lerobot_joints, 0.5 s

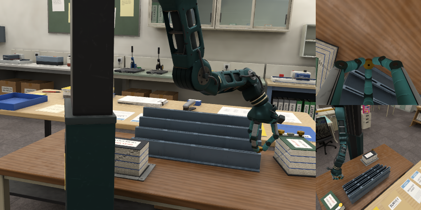R joints -25 12 80 -33 -67 -122, 476 126 118, 1 0 -100, -90 44 -1, 21, tips 0 -17 152, 17 10 152, -17 10 152. Torso joints 828. Base. Camera -178 -811 461, 28 94 -19, 96 -28 4
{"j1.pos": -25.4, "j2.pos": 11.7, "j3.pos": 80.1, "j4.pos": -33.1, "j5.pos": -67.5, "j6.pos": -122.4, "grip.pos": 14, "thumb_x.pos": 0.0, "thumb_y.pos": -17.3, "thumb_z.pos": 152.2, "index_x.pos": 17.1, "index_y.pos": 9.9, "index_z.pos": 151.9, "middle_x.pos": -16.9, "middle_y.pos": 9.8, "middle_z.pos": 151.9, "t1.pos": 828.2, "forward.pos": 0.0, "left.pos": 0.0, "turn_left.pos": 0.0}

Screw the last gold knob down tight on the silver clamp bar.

{"j1.pos": -40.2, "j2.pos": 15.0, "j3.pos": 88.9, "j4.pos": -35.9, "j5.pos": -85.4, "j6.pos": -118.0, "grip.pos": 4, "thumb_x.pos": 0.0, "thumb_y.pos": -7.0, "thumb_z.pos": 147.7, "index_x.pos": 5.3, "index_y.pos": 3.0, "index_z.pos": 146.0, "middle_x.pos": -4.5, "middle_y.pos": 2.3, "middle_z.pos": 145.4, "t1.pos": 828.2, "forward.pos": 0.0, "left.pos": 0.0, "turn_left.pos": 0.0}
